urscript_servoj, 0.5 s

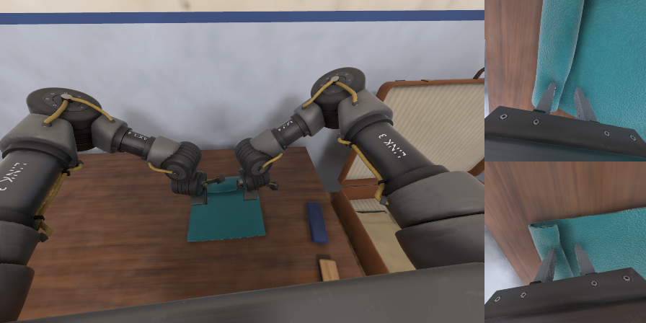R joints 96 3 -122 114 -62 -29 107, 479 -57 155, 38 6 -92, -92 0 -38, 36. L joints 94 13 -121 118 -63 -32 102, 479 107 153, 38 -6 -92, -93 0 -38, 36. Torso joints 699. Base. Head -6 49. Camera 128 -8 732, 66 -7 -75, -10 -100 0
servoj([1.6822, 0.0587, -2.1354, 1.9917, -1.0741, -0.5054, 1.8750]) # right
rq_move(171) # right
servoj([1.6451, 0.2207, -2.1043, 2.0674, -1.1015, -0.5628, 1.7778]) # left
rq_move(171) # left
set_torso([0.699])
set_base([0.000, 0.000, 0.0000])
set_head([-0.0995, 0.8512])

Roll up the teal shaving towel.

servoj([1.7443, 0.0941, -2.0550, 1.8997, -1.0869, -0.1859, 1.7710]) # right
rq_move(162) # right
servoj([1.7165, 0.2441, -2.0301, 1.9801, -1.1228, -0.2342, 1.6891]) # left
rq_move(161) # left
